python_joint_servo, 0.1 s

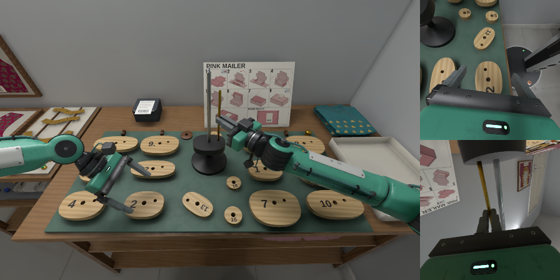R joints 53 44 -69 118 -13 -23 75, 622 -34 1020, 71 71 2, -71 71 -1, 7. L joints 106 70 -124 125 123 -46 110, 422 213 914, -9 -66 -75, -98 19 -5, 107. Torso joints 602. Base. Head 0 44. Camera 136 1 1397, 72 0 -70, 0 -100 0
right.servo_j([0.918, 0.767, -1.198, 2.056, -0.232, -0.401, 1.316])
right.gripper.move(0.007)
left.servo_j([1.847, 1.229, -2.168, 2.182, 2.141, -0.798, 1.926])
left.gripper.move(0.107)
torso.move(0.602)
base.move(0.000, 0.000, 0.000)
head.move(0.003, 0.766)

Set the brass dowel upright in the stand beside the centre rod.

right.servo_j([0.914, 0.765, -1.197, 2.053, -0.232, -0.399, 1.318])
right.gripper.move(0.000)
left.servo_j([1.812, 1.268, -2.196, 2.197, 2.120, -0.717, 2.021])
head.move(0.006, 0.767)
